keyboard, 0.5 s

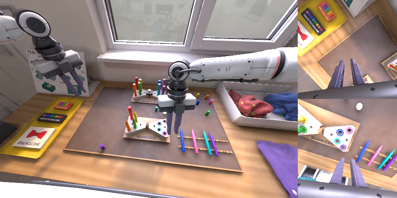R 103 410 195, 2 94 -33, 100 1 10, 20. L -322 317 342, 0 100 0, 58 -1 81, 21. Base. Camera 527, 0 73 68, 100 0 0

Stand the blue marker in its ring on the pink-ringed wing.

R> d42 f14 s4 k18 e8 l1
